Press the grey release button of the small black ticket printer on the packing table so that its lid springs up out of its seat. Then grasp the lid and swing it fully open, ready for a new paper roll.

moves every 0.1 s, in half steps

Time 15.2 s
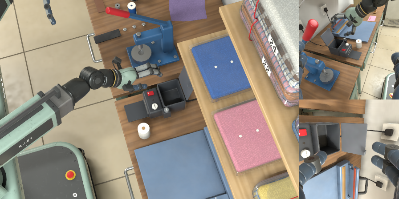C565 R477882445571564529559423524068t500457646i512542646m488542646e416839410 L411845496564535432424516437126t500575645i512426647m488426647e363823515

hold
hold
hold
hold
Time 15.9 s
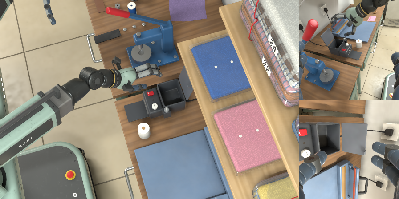C565 R477882445571564529559423524068t500457646i512542646m488542646e416839409 L411845496564535432424516437126t500575645i512426647m488426647e363823515

done
